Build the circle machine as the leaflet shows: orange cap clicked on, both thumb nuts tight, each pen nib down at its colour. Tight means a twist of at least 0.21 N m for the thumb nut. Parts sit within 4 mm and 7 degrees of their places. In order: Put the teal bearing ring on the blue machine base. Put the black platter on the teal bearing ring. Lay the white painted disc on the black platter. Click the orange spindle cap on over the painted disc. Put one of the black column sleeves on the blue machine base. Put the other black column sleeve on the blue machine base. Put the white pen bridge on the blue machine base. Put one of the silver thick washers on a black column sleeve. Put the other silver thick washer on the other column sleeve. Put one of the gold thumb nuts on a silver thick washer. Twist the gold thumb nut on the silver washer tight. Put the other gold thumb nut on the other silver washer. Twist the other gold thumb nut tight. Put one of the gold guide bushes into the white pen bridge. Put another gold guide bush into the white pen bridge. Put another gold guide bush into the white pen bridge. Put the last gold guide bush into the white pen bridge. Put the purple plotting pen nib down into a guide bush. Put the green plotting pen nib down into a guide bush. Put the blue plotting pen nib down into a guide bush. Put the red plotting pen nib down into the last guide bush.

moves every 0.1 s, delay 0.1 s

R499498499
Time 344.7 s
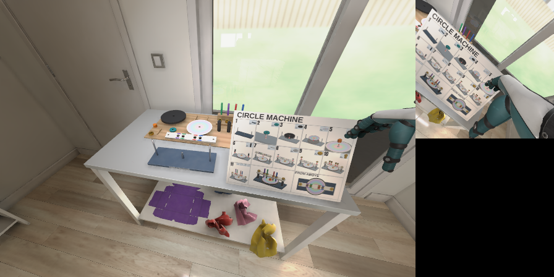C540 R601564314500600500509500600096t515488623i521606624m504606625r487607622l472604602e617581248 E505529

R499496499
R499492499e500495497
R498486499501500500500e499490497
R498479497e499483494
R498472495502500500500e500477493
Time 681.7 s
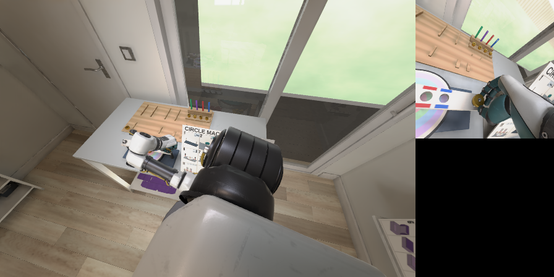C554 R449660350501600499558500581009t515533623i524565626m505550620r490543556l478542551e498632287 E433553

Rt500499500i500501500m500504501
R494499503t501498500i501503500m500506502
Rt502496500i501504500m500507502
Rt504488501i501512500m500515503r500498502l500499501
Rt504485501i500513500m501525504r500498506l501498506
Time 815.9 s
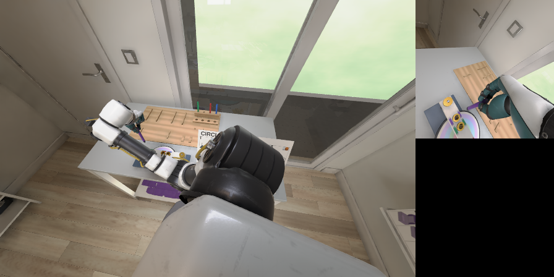C554 R415629353500600500467500594001t515539624i524554625m506558625r490543556l478542551e478624292 E433553

R500505492
R500503498
R500501499
R500501498
R500500498
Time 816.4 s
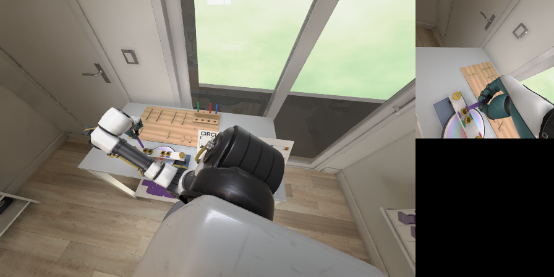C554 R414632350500600500464500593001t515539624i524554625m506558625r490543556l478542551e479625289 E433553

hold
hold
hold
hold
Rt500510496i499496499m500492496
hold
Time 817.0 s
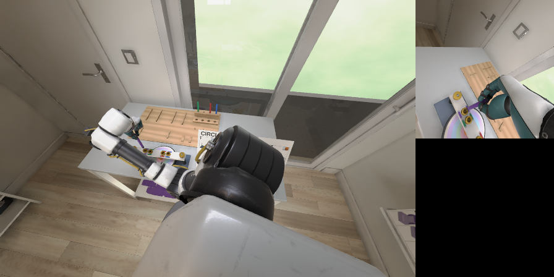C554 R414632350500600500464500593001t515539624i524554625m506557625r490543556l478542551e479625289 E433553

hold
hold
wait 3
R500500498
R500502496
R500504496500501500500
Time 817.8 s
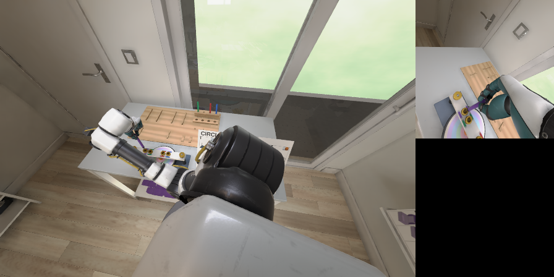C554 R414633350500600500464500593001t515539624i524553625m506557625r490543556l478542551e479625289 E433553

R500505496
R500507497
R500511498
R501518498
R502526497
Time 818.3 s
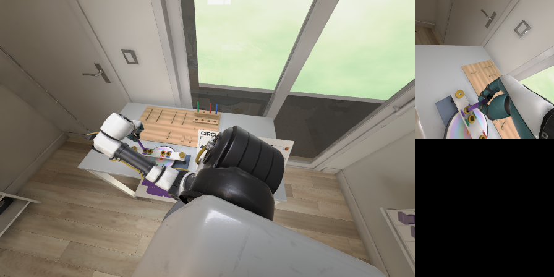C554 R414638349500600500465500594001t515539624i524553625m506557625r490543556l478542551e481627287 E433553

R503531496
R503529496
R502521497
R501513498
R500505499
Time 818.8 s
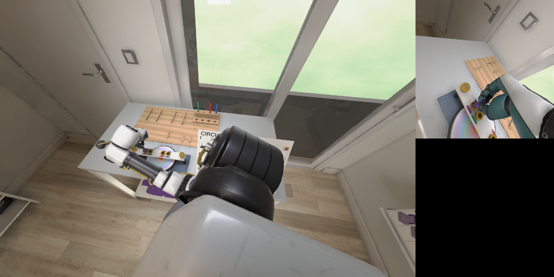C554 R415650348500600500465500594001t515539624i524553625m506557625r490543556l478542551e486629284 E433553

hold
hold
hold
Rt500505498i499498499m500496498
R501495499t500499500i500499500m500499500
R501486499t500498500i500502500m500502500
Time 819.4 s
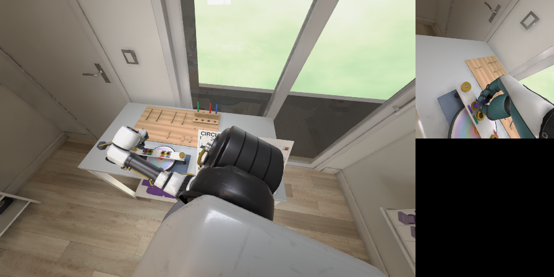C554 R415650348500600500465500594003t515537624i524554625m506558625r490543556l478542551e487629284 E433553

R502476501500501500500t500496500i500505500m500505500
R509474513500505500500t500490500i501513500m500511500r500499502l500499501
R519479526500509500500t500487500i500516500m500513500r500497504l500500503
R526483540500514500500t500491500i500511500m500507500r500499505l500499503
R527484548500516500500r500499503l501498506
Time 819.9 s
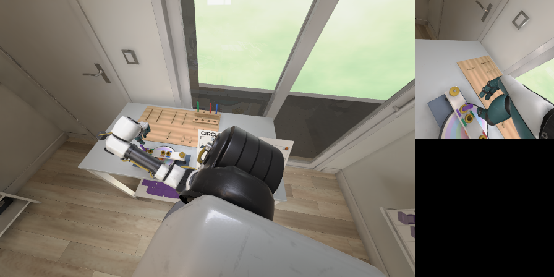C554 R421641357500600500475500597030t515525624i524569625m506571625r490541559l478541553e488628295 E433553

R525485552500518500500m501499500r500500502
R523488553500519500500r500500502l500500503
R520490554500520500500i500499500r500500502l500500502
R518493555501520499500r500500502
R517495557501519500500r500500502
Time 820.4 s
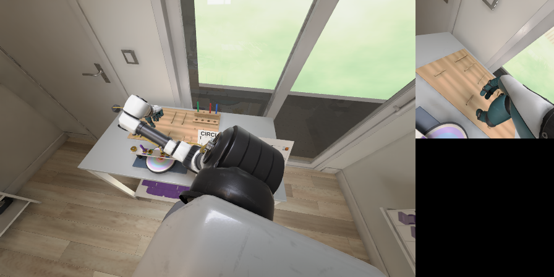C554 R432637386500600499510501600030t515524624i524569625m507570625r490541563l478540559e490619315 E433553

R517498557501518500500r500500502
R518501556501515500500r500500502l501500501
R520504554501512500500
R525507552501507500500r500499501
R529508550
